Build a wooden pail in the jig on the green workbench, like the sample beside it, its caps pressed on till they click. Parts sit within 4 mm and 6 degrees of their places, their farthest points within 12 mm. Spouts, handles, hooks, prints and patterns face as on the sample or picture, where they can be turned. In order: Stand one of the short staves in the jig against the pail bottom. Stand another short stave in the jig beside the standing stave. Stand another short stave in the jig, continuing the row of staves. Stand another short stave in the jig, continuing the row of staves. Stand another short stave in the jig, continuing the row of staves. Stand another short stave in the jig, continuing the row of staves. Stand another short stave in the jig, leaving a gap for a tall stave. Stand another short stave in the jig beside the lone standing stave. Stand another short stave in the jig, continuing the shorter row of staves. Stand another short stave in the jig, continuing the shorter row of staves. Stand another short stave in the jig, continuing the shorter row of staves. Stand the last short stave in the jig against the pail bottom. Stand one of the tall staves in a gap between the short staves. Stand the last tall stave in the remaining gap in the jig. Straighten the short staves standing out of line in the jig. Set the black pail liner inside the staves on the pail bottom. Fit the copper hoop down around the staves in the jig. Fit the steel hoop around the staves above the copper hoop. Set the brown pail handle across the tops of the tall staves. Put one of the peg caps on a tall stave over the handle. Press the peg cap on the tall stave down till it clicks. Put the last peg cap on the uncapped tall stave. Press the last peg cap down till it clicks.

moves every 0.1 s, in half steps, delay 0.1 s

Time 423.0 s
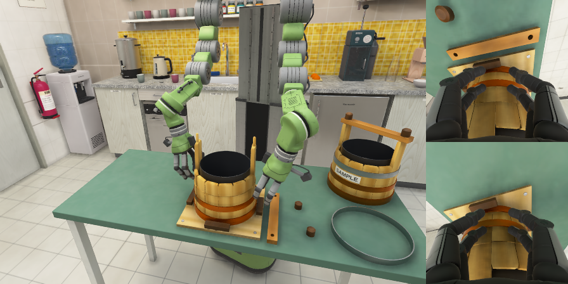C525 R478619436526595486550499586040t519472646i518528647m482528646r482472647e482543518 L536619402474595516450501414040t518528647i518472647m482472647r482528646e569544467

R510524498498500498500 L490516508498500498500
R514510497497500497500 L488500511497500497500
R518506496 L486492511497500495500
R519504494499500496500 L488496511
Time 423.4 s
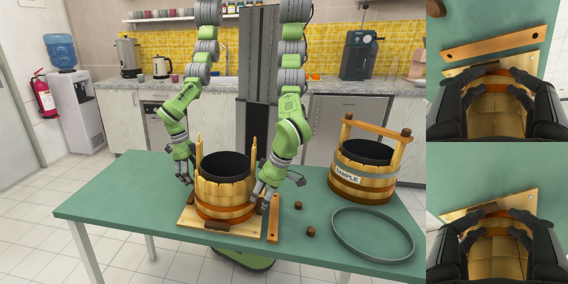C525 R478623435527595485551499586040t519472646i518528647m482528646r482471647e482544517 L534622403476596514450500414040t518528647i518472647m482472647r482528646e568546467

R519502494499498496500r500501500 L488498509
L488500511502502502500
R517498494 L486498511r500500501
R514496497m500499501r500502501 L482494512
